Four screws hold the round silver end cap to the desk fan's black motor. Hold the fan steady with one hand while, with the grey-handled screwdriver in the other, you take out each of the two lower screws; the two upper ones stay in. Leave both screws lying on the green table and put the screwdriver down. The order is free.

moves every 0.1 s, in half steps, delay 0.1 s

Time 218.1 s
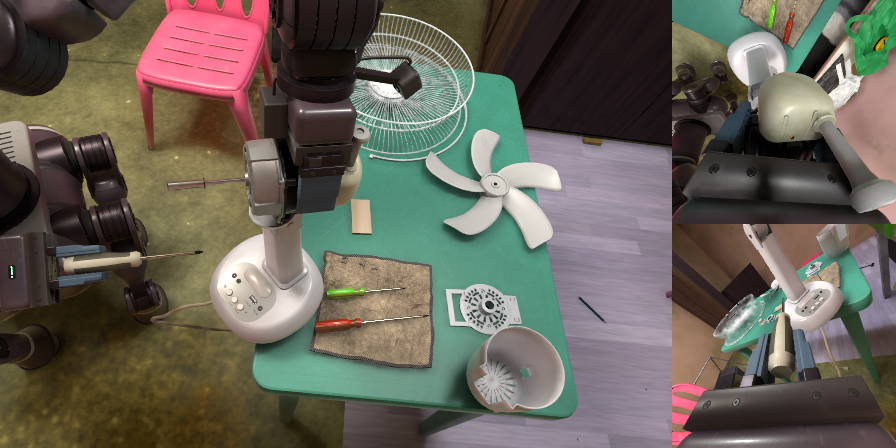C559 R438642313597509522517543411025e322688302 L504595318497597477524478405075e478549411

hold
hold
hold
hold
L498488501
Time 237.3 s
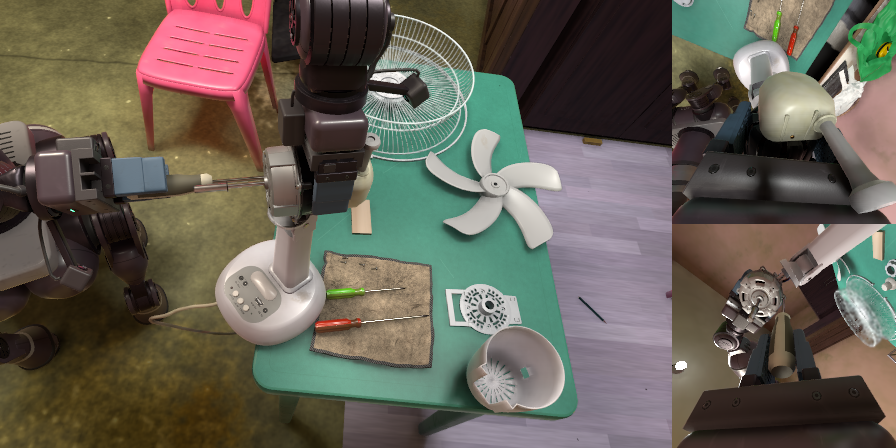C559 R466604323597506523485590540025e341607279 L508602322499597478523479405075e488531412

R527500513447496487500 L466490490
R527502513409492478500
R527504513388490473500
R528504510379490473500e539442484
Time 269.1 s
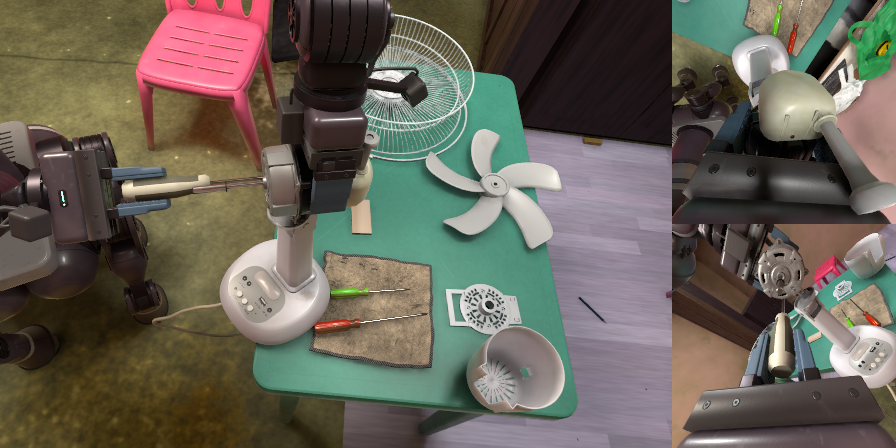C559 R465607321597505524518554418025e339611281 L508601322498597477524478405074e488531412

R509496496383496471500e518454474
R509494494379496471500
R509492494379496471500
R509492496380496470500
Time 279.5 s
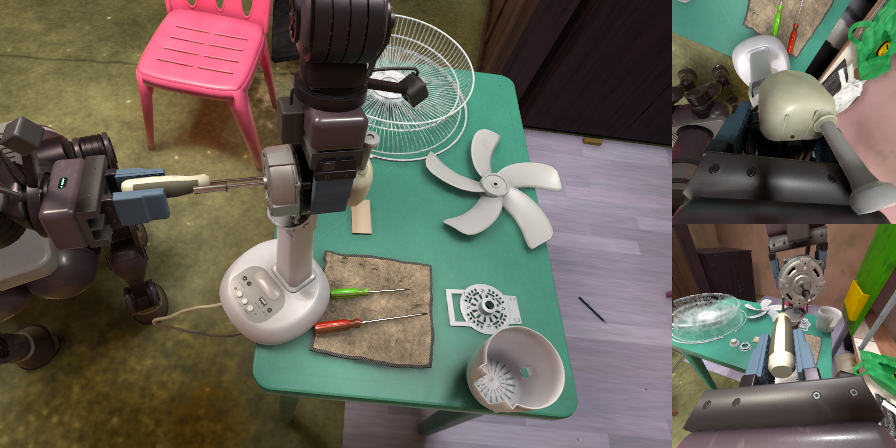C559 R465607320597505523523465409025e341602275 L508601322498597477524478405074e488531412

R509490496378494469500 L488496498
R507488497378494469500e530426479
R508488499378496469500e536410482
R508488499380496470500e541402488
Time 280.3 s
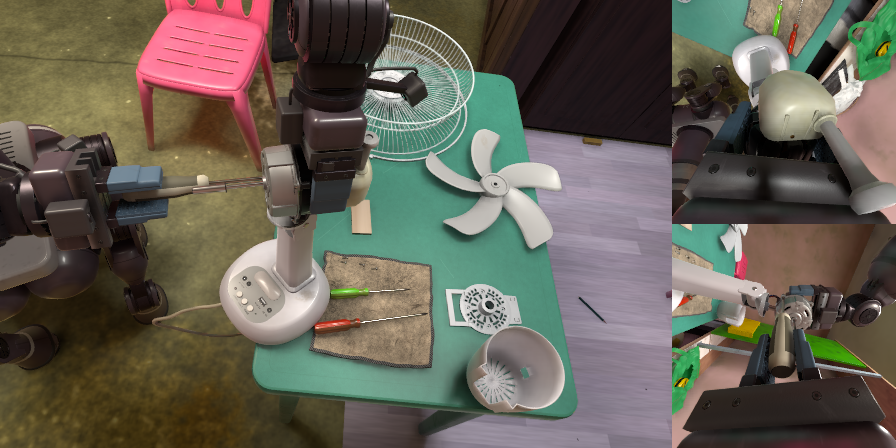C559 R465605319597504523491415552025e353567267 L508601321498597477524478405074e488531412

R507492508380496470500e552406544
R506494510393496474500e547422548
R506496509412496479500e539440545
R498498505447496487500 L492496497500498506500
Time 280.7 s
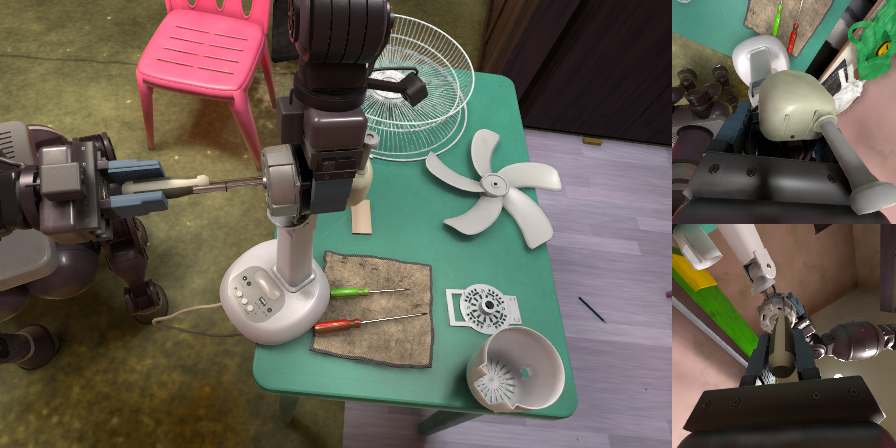C559 R465604321597503523478480596025e363548274 L508601322498597477523478405074e488531412

R491500499486498497500 L495496498
R493498492540500510500 L497496497500500506500
R495498487587504519500e460558453
R497500488611504525500e453580452 L496496500
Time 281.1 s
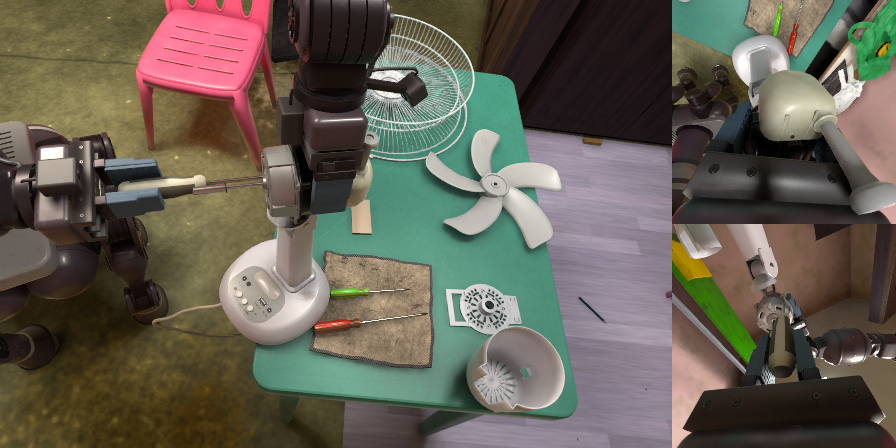C559 R464604320597504523478475594025e363545275 L508601321498597477524478405074e488531412

R499502492615504525500e452588461
R499502492615504525500e451596470
R499506496614504526500
R499506496614504528500
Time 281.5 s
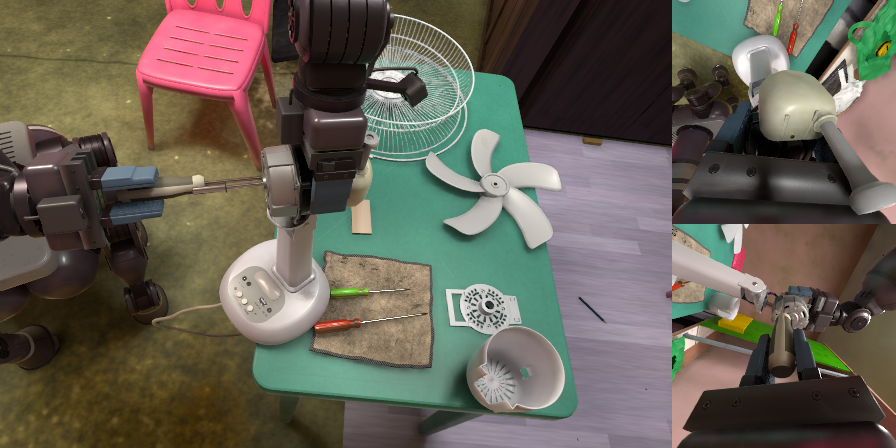C559 R464604318597503523492411545025e354563267 L508601321498597477524478405074e488531412

R498506501614504528500e460600503
R496506501614506526500
R498506505614506526500
R498506505615504525500e474582526
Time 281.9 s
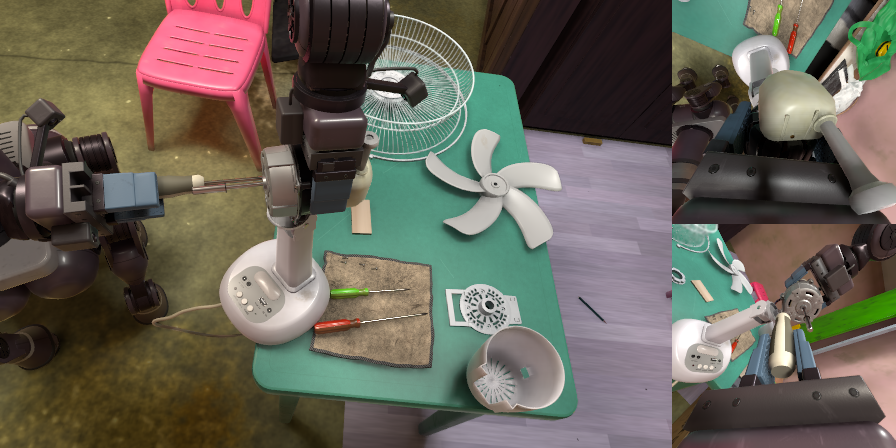C559 R464606318597504523512407465025e345584266 L508601321498597477524478405074e488531412

R498504505615504525500
R498504507614504526500
R497504508614504526500
R497502508614506526500
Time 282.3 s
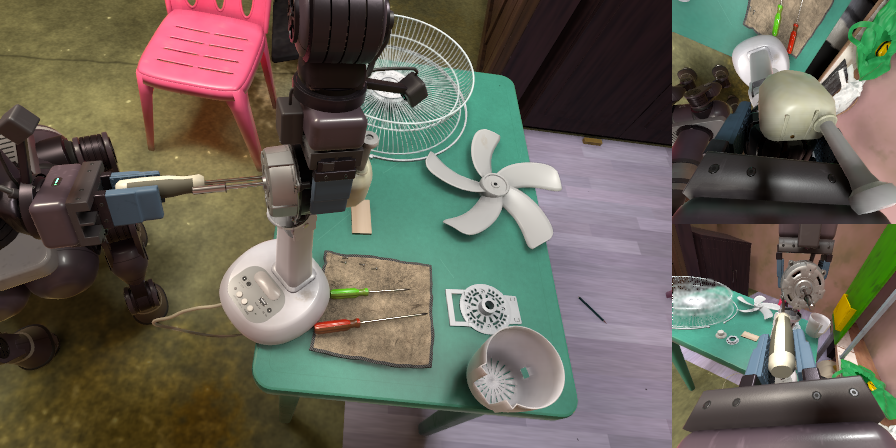C559 R464607320597504523523467409025e340599272 L508601321498597477524478405074e488531412

R497500508614506526500
R498498507614504526500
R498496507608504524500
R498496505583502519500e497520519
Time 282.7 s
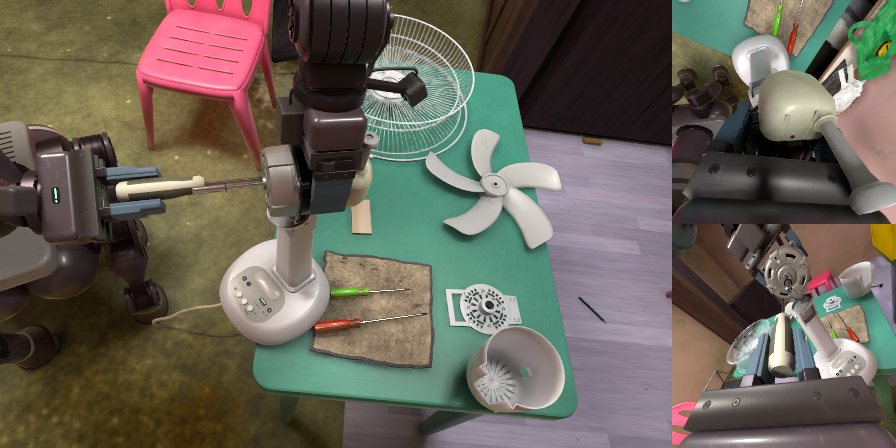C559 R464607321597504523518549415025e338609279 L508601321498597477524478405074e488531412

R497498503553502513500
R498498501526500507500
hold
R500498500
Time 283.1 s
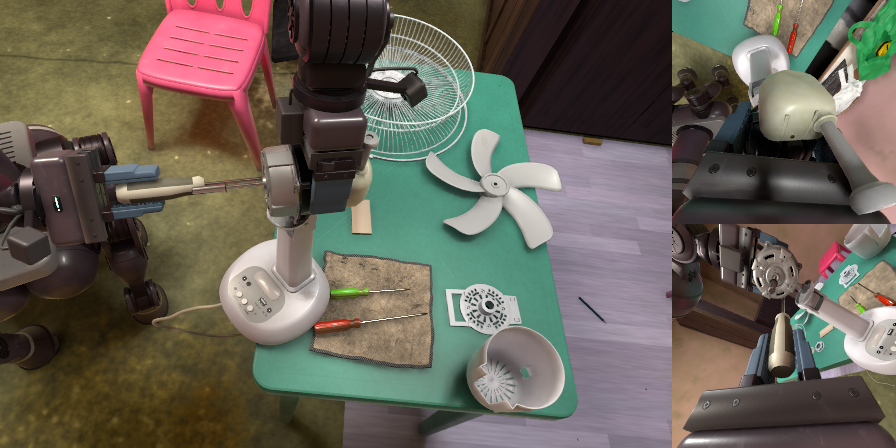C559 R463606321597504524512577437025e337613282 L508601321498597477524478405074e488531412

hold
hold
R503500503
R508500503 L496496500
R510498504 L493496498
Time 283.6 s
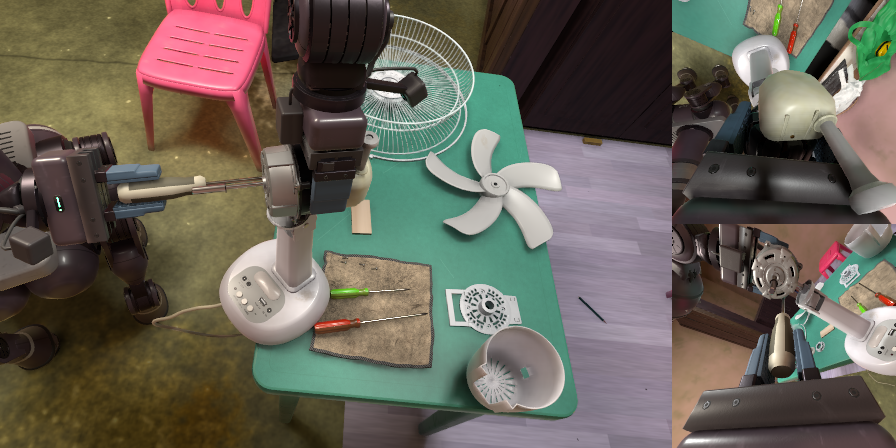C559 R464606322597504524512576437025e337612282 L508601321498597477524478405074e488531412

R510498503497500499500 L491496499500498506500
R507498502478500494500 L488496498
R509498501454498488500
R508498499429498483500
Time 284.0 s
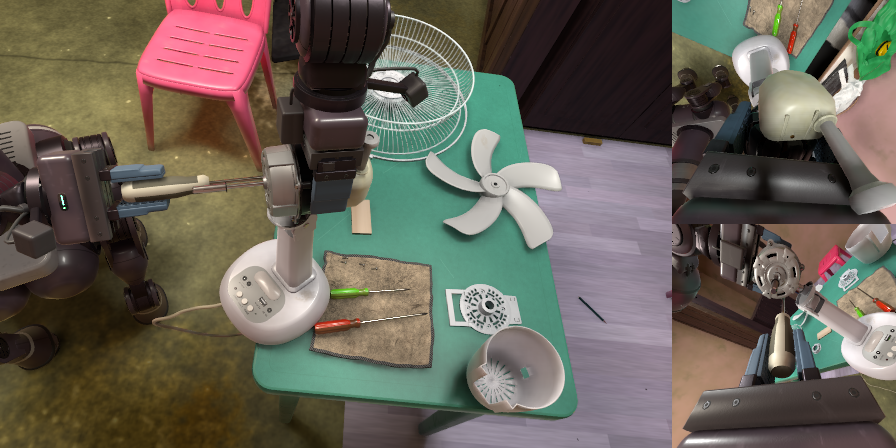C559 R465607322597504524514569429025e338612282 L508601322498597477523478405074e488531412

R509498496409496476500
R509498496392496472500
R509496496383496471500e518456476
R509494496380496470500e520450475
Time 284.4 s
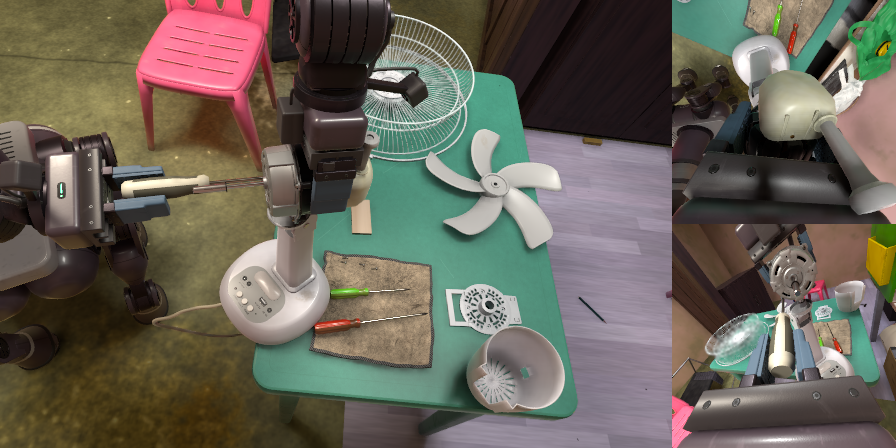C559 R465607321597505523523508403025e340606277 L508601321498597477523478405074e488531412

R509492496380494470500
R509490496378494469500
R509488496378494469500
R508488499380494468500e530426479
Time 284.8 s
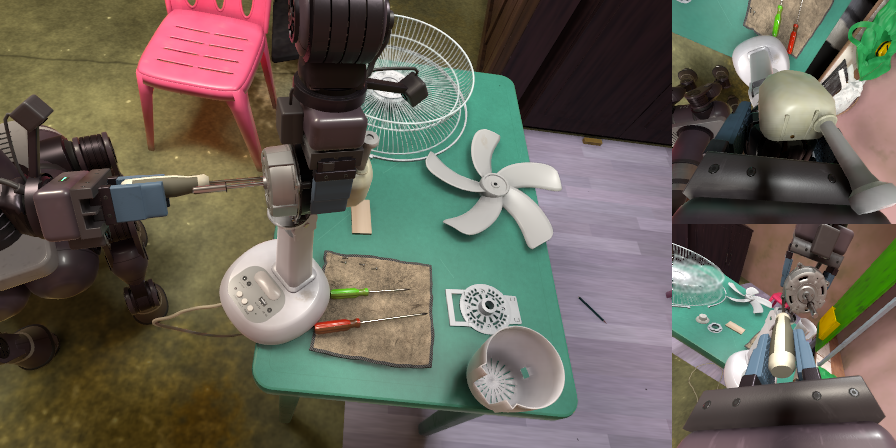C559 R465607319597505523519428434025e343595271 L508601322498597477523478405074e488531412

R508488499380494468500
R507488502378494469500
R507486502378496469500e546396501
R508488503380496470500e550390512
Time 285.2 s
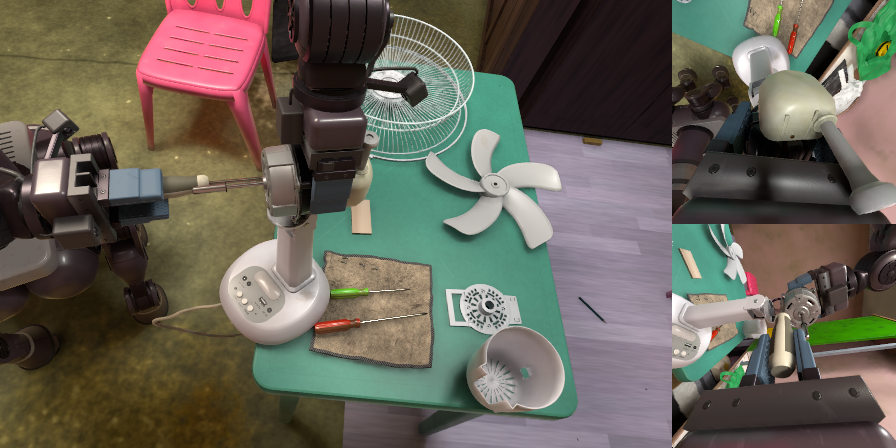C559 R465605319597504523501401513025e349577266 L508601322498597477524478405074e488531412

R509488505380494470500e552396522
R507490506378494469500e553402535
R506492509380496470500e553408546
R506494510393496474500e548422550
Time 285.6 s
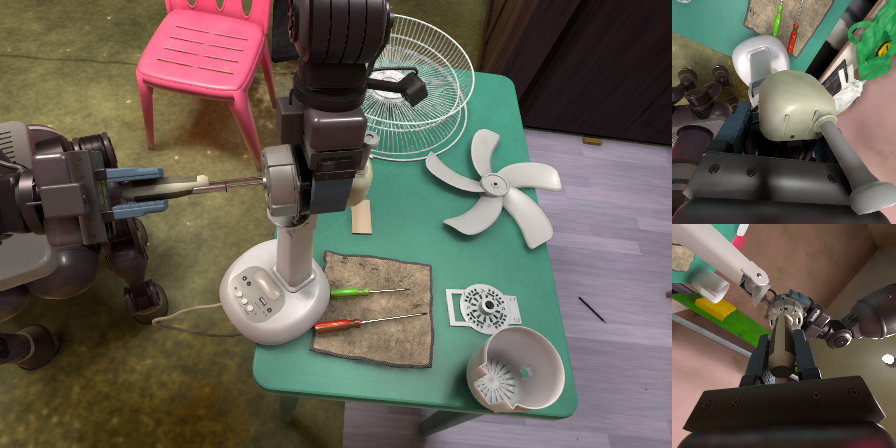C559 R465604320597504524482446582025e358555270 L508601321498597477524478405074e488531412

R506498510411496477500e540442547
R500500504447496487500 L492496497500498506500
R491500499488498496500 L495496498
R491498493542500509500
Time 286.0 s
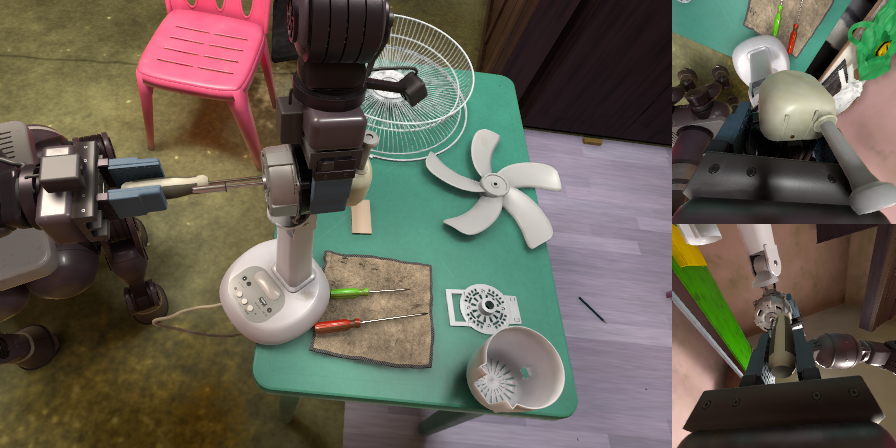C559 R465604321597503524477496597025e365543278 L508601322498597477524478405074e488531412

R495498487587504519500e460556453 L497496499
R497500488609504525500e454576454
R499502492614504528500e452586461
R500504494616504527500e453596467
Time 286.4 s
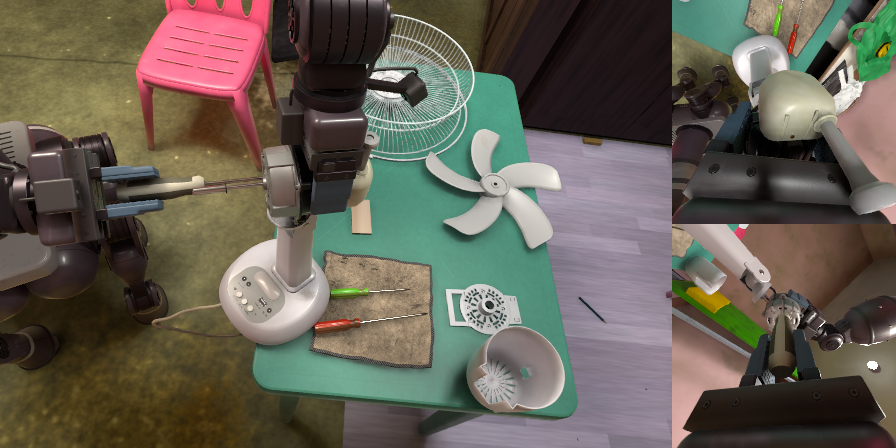C559 R464604319597503523484438577025e359552270 L508601321498597477524478405074e488531412

R499504496615504525500
R499504496614504526500
R497504499614504526500e460598501
R499506503614504526500 L496496500500502504500
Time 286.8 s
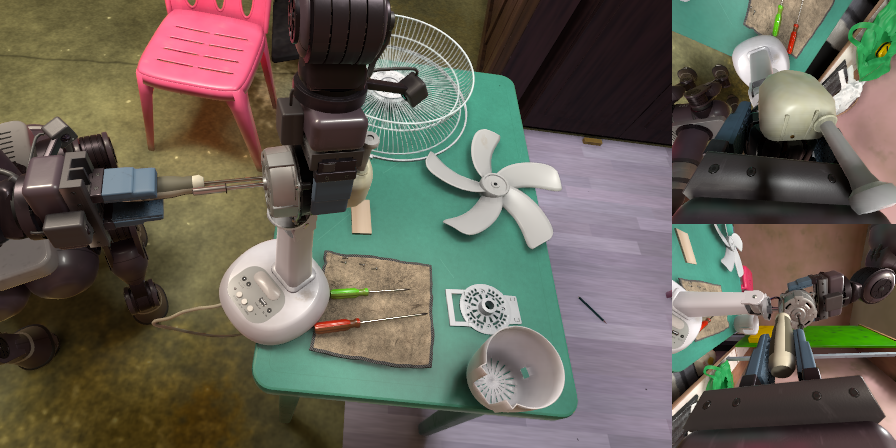C559 R464605318597504523502400505025e349573265 L508601321498597477524479405074e488531412

R500506504614506526500
R498508505616506527500
R498506505616504527500e478570526
R497504508614504526500
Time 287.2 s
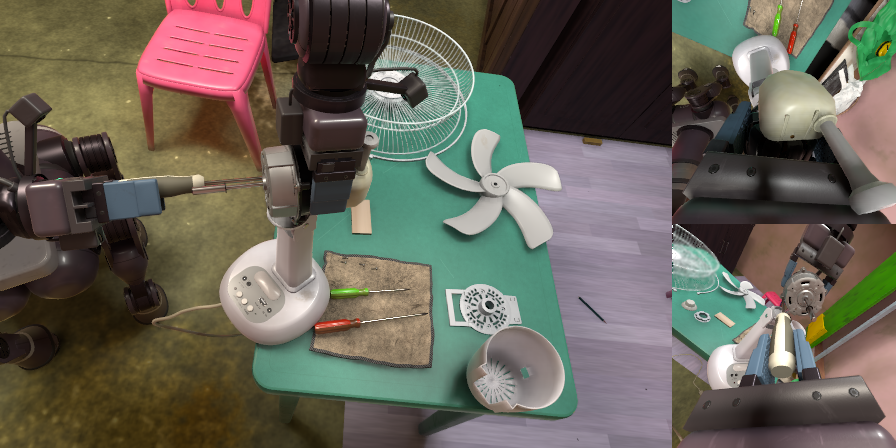C559 R464606319597504523519431430025e342592269 L508601321498597477524478405074e488531412

R497502508614504526500
R497502508614504526500
R497500508614504526500
R498498507612504527500
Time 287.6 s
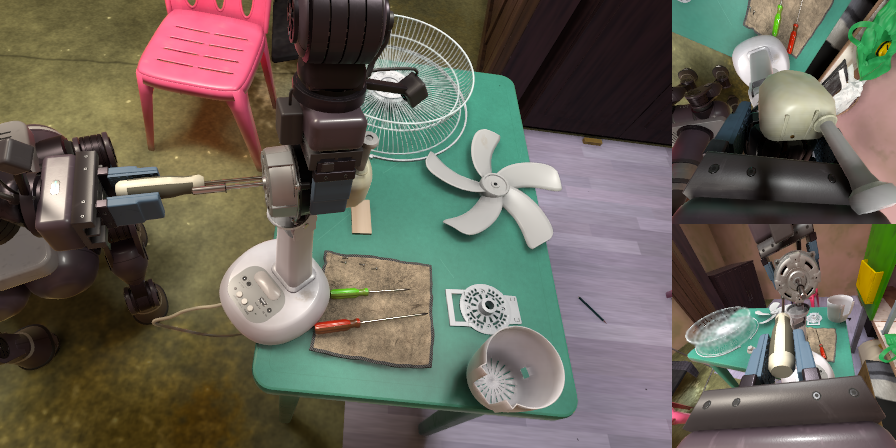C559 R464607320597504523523509403025e339604275 L508601321498597477523478405074e488531412

R498496507608504524500e493534526
R498496505583504519500
R497498503555502513500
R498498501526500507500
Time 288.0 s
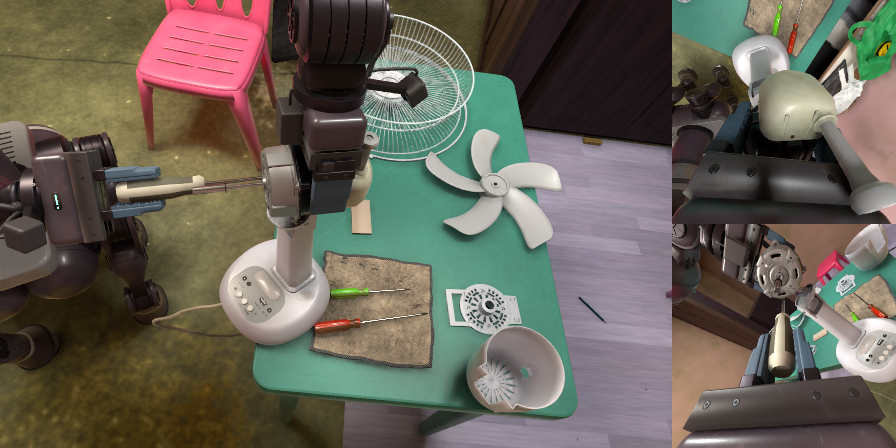C559 R464606321597504524514571431025e338611280 L508601321498597477523478405074e488531412

hold
hold
hold
R504500500
R510500503 L496496500
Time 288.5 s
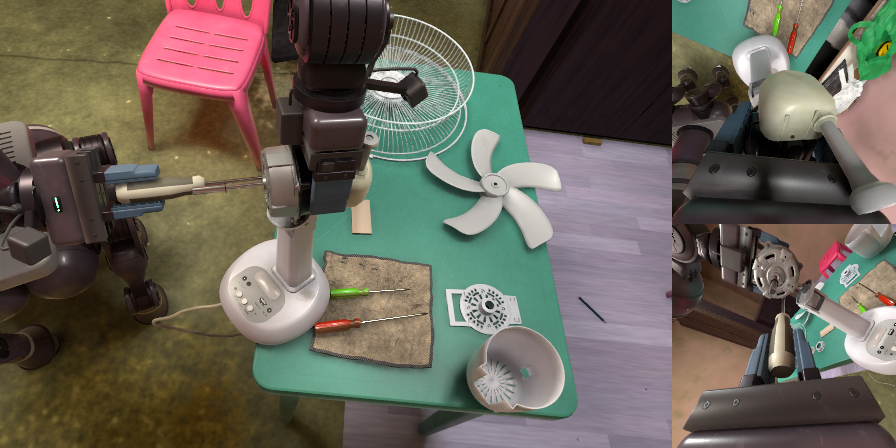C559 R463606321597504524512576437025e337612281 L508601321498597477523478405074e488531412

R510498504 L494496500500498506500
R508498503497502499500 L491496499
R508498503479500495500
R507500502457498489500
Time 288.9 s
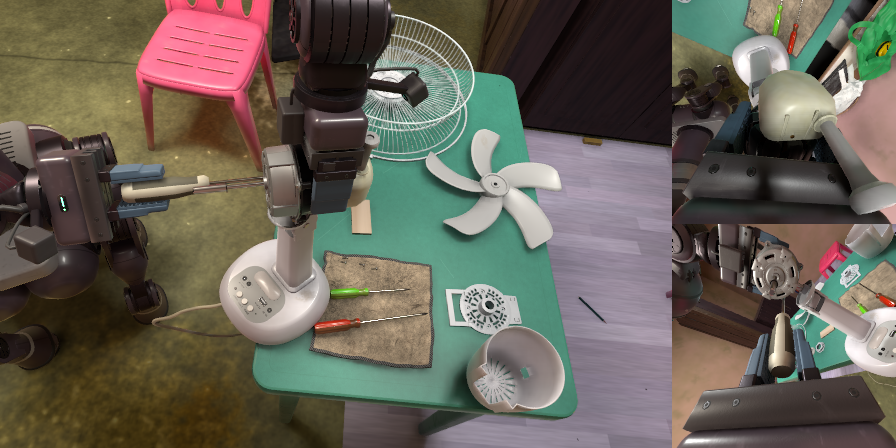C559 R465606322597504524512576436025e338612281 L508601321498597477524478405074e488531412

R508500499428498481500
R507500497407496477500
R509498496393496474500
R509496494383496471500
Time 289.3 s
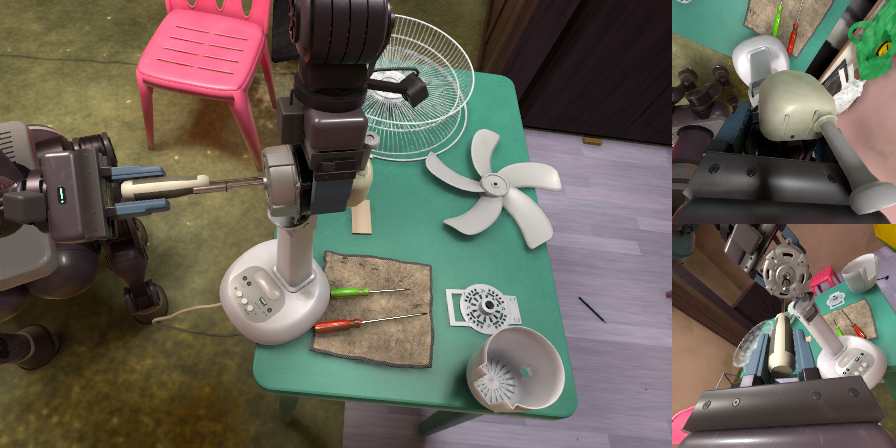C559 R465607321597504523520538410025e339608278 L508601321498597477523478405074e488531412

R509494496380496470500
R509492494379496471500e522440474
R509490496378494469500e525434475
R507490497378494469500e528430478
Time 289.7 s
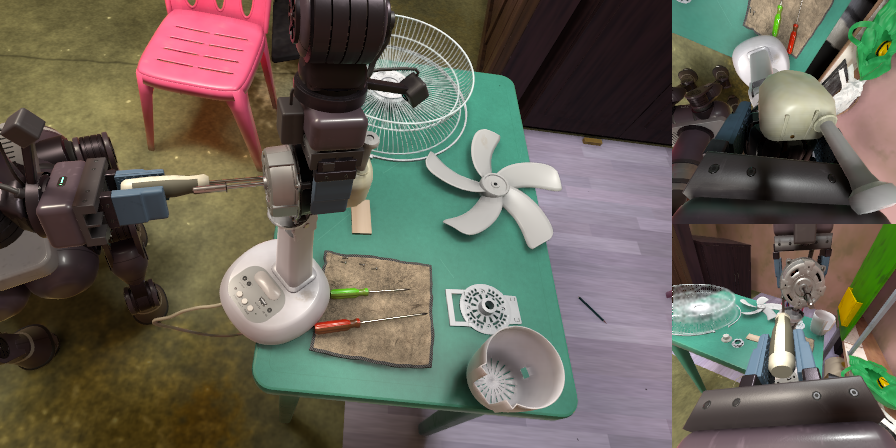C559 R465607320597505523523455414025e342598272 L508601321498597477523478405074e488531412

R508488499380496468500e531422481
R508488499380496468500e535414486
R506488500379496471500
R507488502378496469500
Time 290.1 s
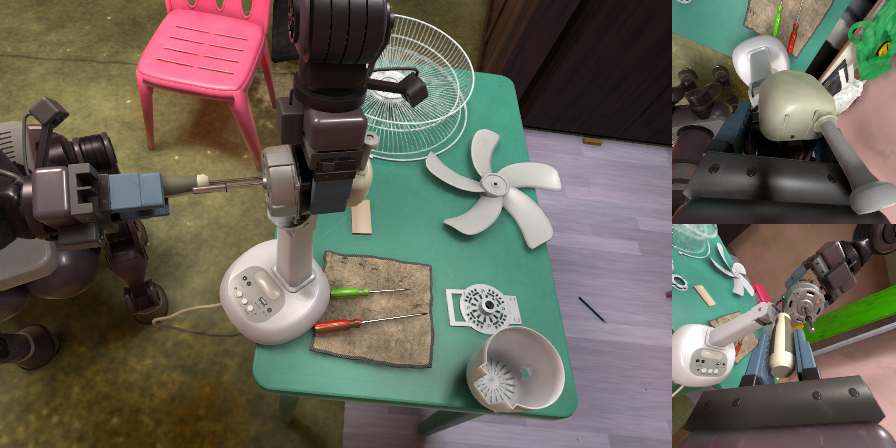C559 R465606319597504523509402480025e347581267 L508601321498597477523478405074e488531412

R507488502380494468500e548398513
R508490503380494470500e552396527
R507490506379496471500e554398539
R506492510380496470500e553410548
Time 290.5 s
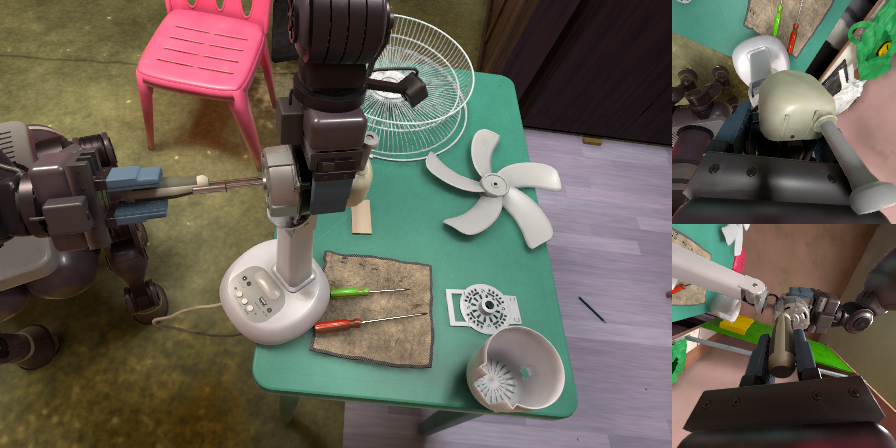C559 R465604319597504524488422561025e356559268 L508601321498597477523478405074e488531412

R506496510392496472500e549426552
R506498509411496477500e533454541
R498498505447498487500e510484513 L492496497
R491500499488500496500 L495496498
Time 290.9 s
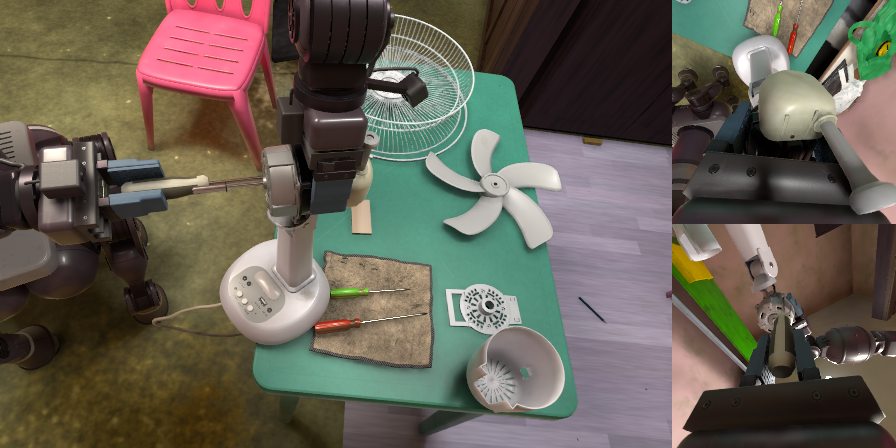C559 R465604320597503523477488597025e365544277 L508601321498597477523478405074e488531412

R491500493542500509500 L496496500500500506500
R495500487587502519500
R497500488611504525500 L496496500
R498500490614504526500e450592462
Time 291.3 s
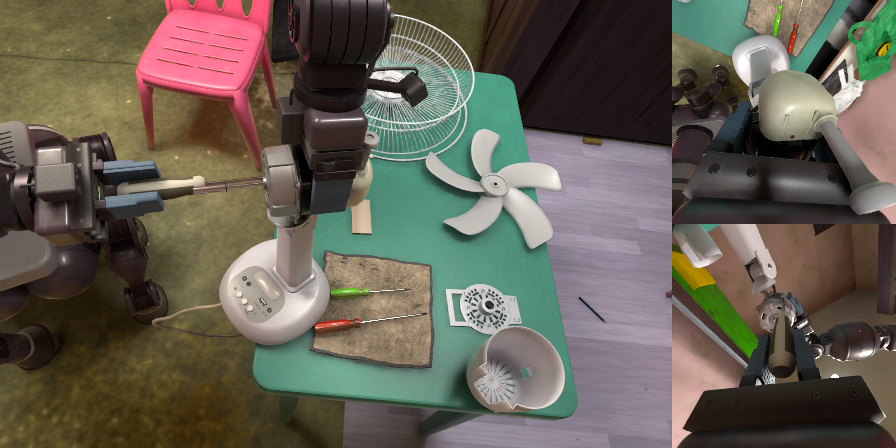C559 R464604320597503523479465591025e360551271 L508601322498597477524478405074e488531412

R498502494614504526500e454594475
R499504496614504528500
R497506499616504527500e458604497
R497506499615504525500
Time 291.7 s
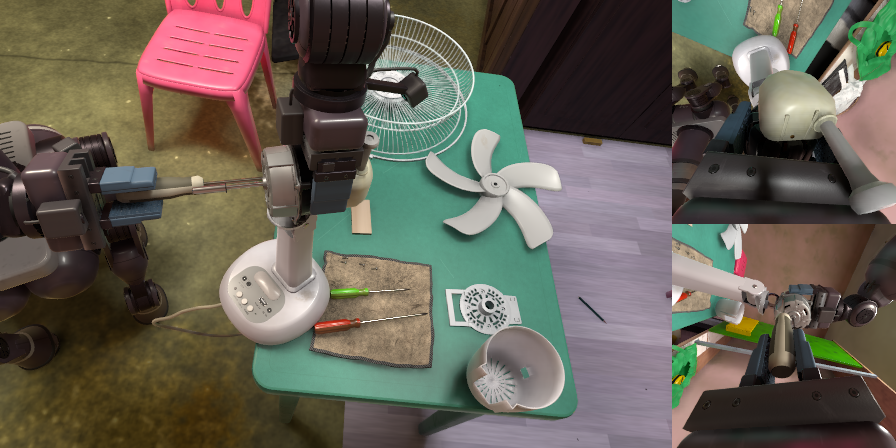C559 R464604318597504523495407536025e350571265 L508601321498597477524478405074e488531412

R499506503614506526500
R500506504614506526500e472584522
R498504507614504526500
R498506505615504525500
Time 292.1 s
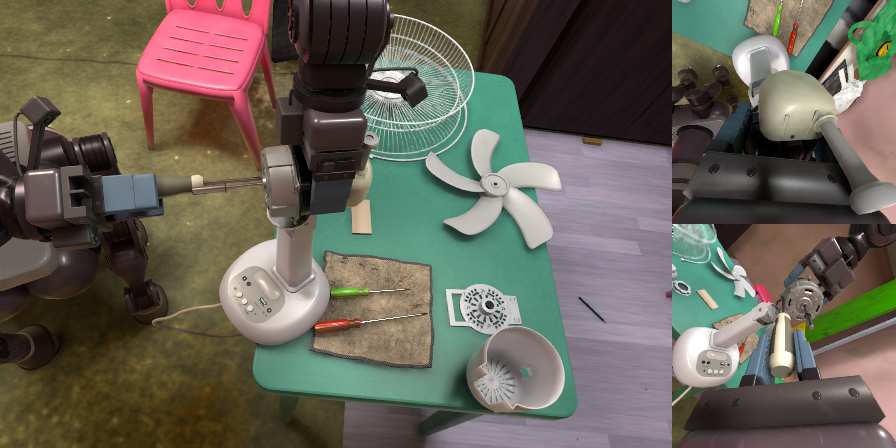C559 R464606318597504523514412455025e343590268 L508601321498597477524478405074e488531412

R498504505614504526500
R497504508614504526500e488548529
R497500510614504526500
R497500508614504526500
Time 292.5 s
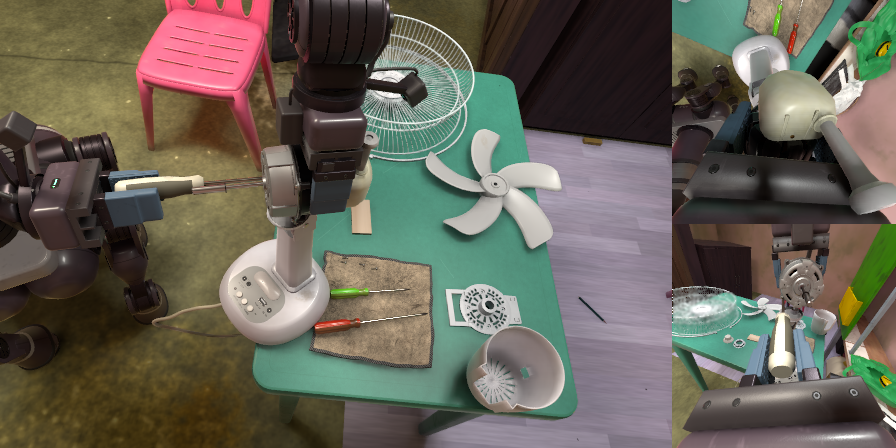C559 R464607320597504523524477406025e339603274 L508601321498597477524478405074e488531412

R498500505614504526500
R498498505609504525500
R498496505584504521500
R497496503553502513500
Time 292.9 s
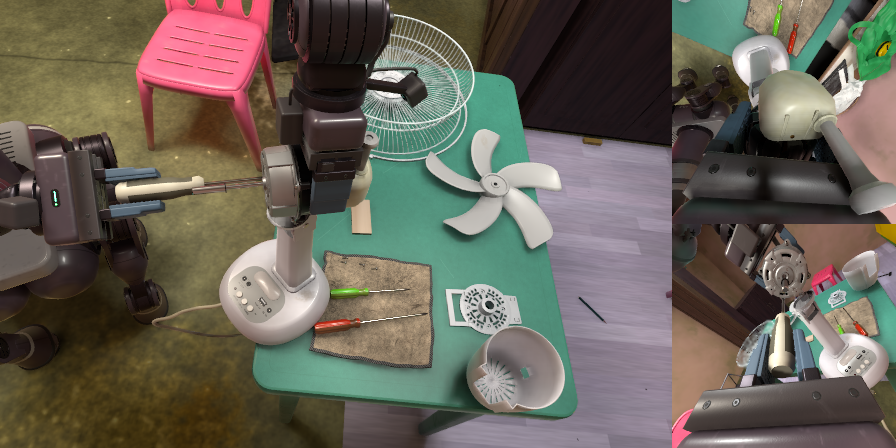C559 R464607321597504524517557420025e337612280 L508601321498597477524478405074e488531412

R499498503526502505500
hold
hold
hold
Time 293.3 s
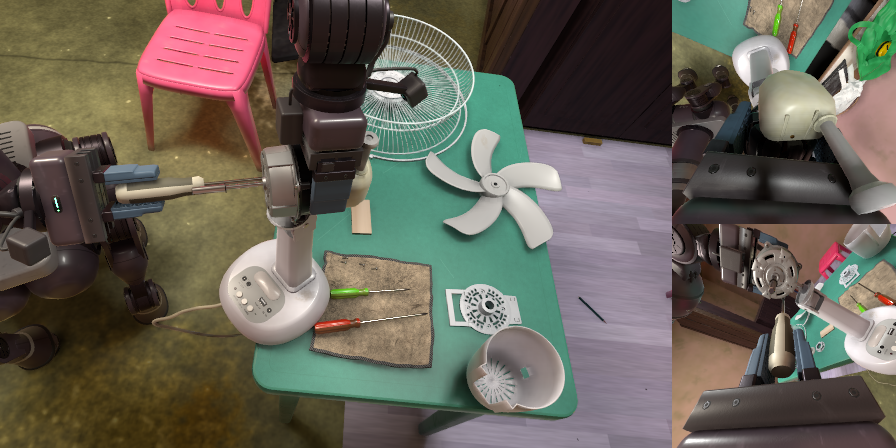C559 R463606321597504523512577437025e337615283 L508601321498597477524478405074e488531412

R503500501
R510500503
R510498504 L494496500500498506500
R510498503497500499500 L491496499
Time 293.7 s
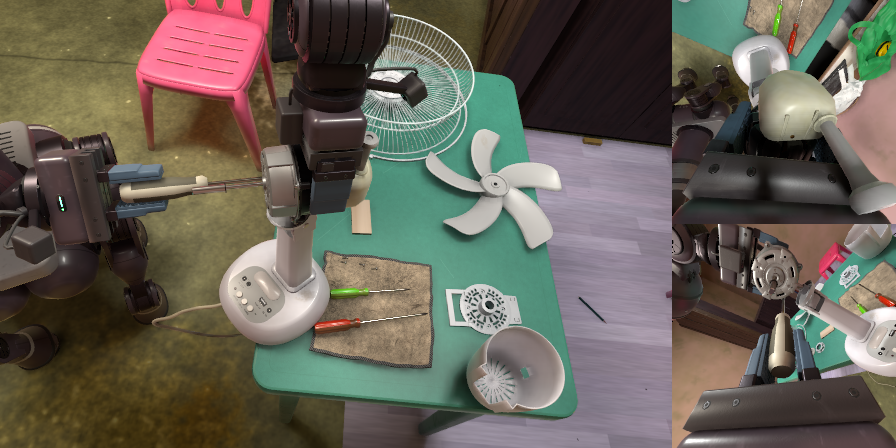C559 R465606322597504523512576437025e337614284 L508601321498597477524478405074e488531412

R507498502478500494500
R507498502454498488500
R508500499429498483500
R508500499409496478500e516464476
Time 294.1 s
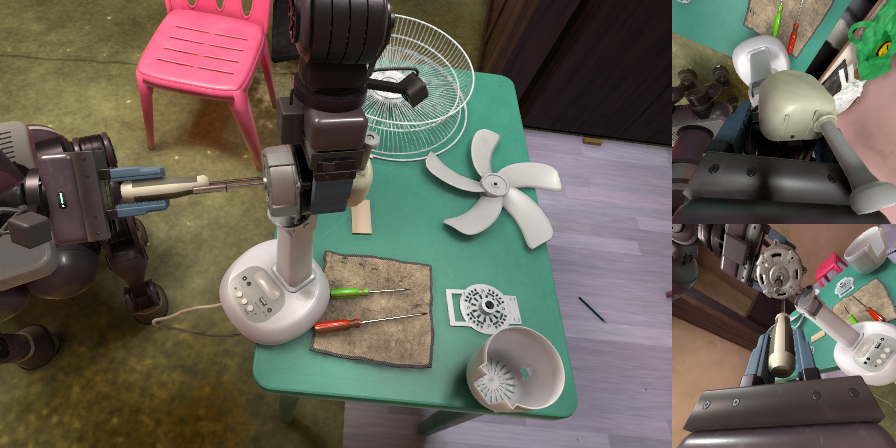C559 R465607322597504523516560422025e338613283 L508601322498597477523478405074e488531412

R509498496393496474500
R509496494381496472500
R509494494379496471500
R509492496379496471500
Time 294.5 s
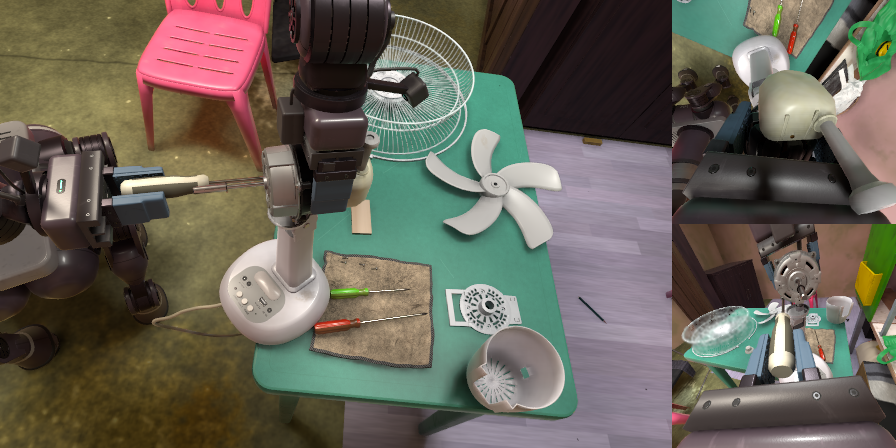C559 R465607320597504523523486404025e340605276 L508601321498597477523478405074e488531412

R509492496379496471500e524440473
R509490496379496471500e528430474
R507490497379496471500e530424477
R507488497379496471500e533414480
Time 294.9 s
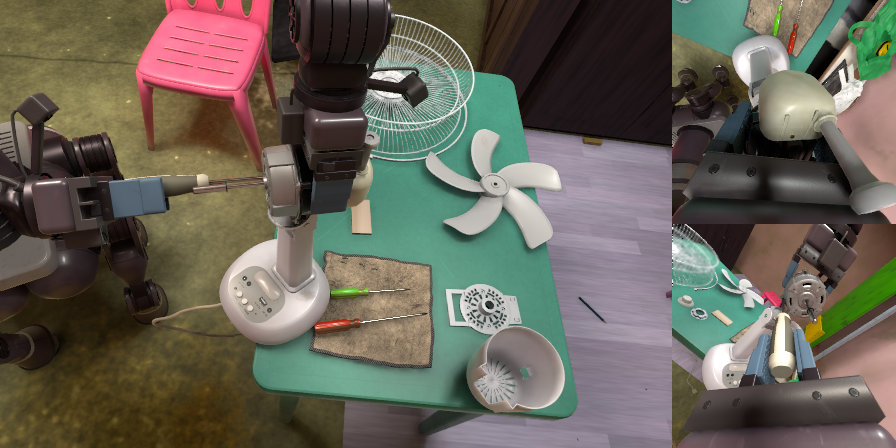C559 R465606319597504523515415450025e343593270 L508601321498597477523478405074e488531412

R508488499379496471500e538406487
R508488499379496471500e545396495
R507490502378496469500e548394507
R508490503378496469500e551394521
